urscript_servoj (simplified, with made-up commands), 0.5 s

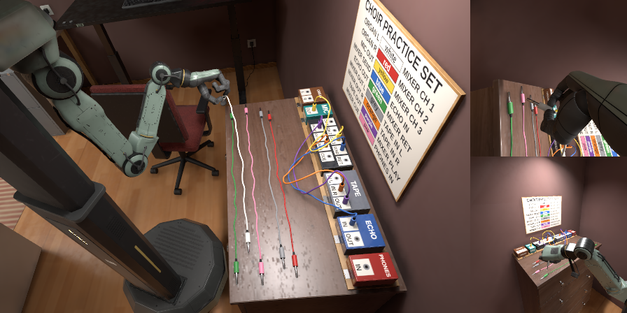R joints 21 1 141 -29 -87 -21, 451 -279 118, -7 -62 -78, 90 -38 22, 0, tips 22 44 128, 25 69 130, 8 54 75, -13 51 67. Torso joints 682. Base. Camera -319 -712 797, 57 32 -76, 36 -92 -12
servoj([0.3734, 0.0153, 2.4524, -0.5142, -1.5097, -0.3701])
rq_move(255)
set_thumb([0.022, 0.044, 0.128])
set_index([0.025, 0.069, 0.130])
set_middle([0.008, 0.054, 0.075])
set_ring([-0.013, 0.051, 0.067])
set_torso([0.682])
set_base([0.000, 0.000, 0.0000])

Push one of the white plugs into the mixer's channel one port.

servoj([0.3642, 0.0057, 2.4625, -0.5302, -1.3712, -0.7128])
set_thumb([0.025, 0.063, 0.117])
set_index([0.029, 0.051, 0.118])
set_middle([0.008, 0.055, 0.075])
set_ring([-0.013, 0.051, 0.068])
set_base([0.000, 0.000, 0.0006])
